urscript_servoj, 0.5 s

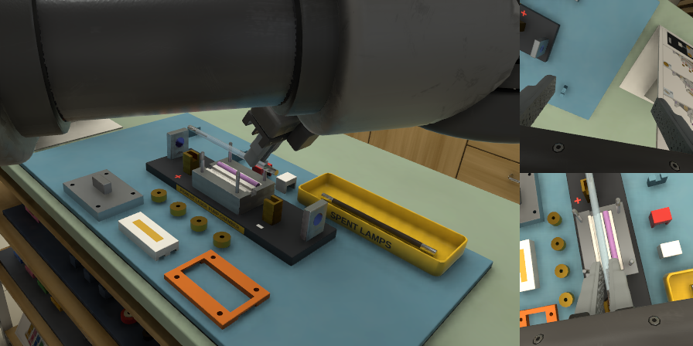R joints 95 52 -97 95 -57 19 -116, 577 -275 964, 15 52 -84, 96 -27 0, 8. L joints 121 -7 -128 54 -76 48 146, 626 69 1098, 0 0 -100, 0 100 0, 110. Torso joints 714. Camera 50 -554 1258, 78 40 -48, 49 -87 7
servoj([1.6652, 0.9128, -1.7014, 1.6620, -0.9971, 0.3330, -2.0252]) # right
rq_move(237) # right
servoj([2.1060, -0.1207, -2.2284, 0.9381, -1.3199, 0.8453, 2.5561]) # left
rq_move(0) # left
set_torso([0.714])

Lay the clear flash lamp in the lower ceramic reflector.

servoj([1.6105, 0.9463, -1.7129, 1.6787, -0.9598, 0.3115, -2.0606]) # right
rq_move(243) # right
servoj([2.1073, -0.1205, -2.2253, 0.9416, -1.3207, 0.8421, 2.5589]) # left
